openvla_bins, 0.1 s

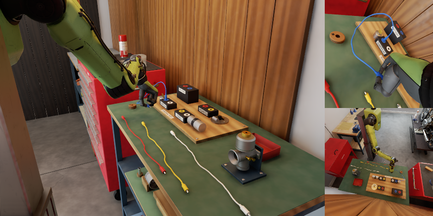R -70 1 1206, -2 99 10, 72 -5 70, 1, tips 19 36 106, 19 58 107, 6 46 62, -10 43 56. Base. Camera 518, -3 -93 -38

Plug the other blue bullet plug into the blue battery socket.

128 130 132 135 118 121 1 128 128 128 128 128 128 128 128 128 128 128 128 128 128 128
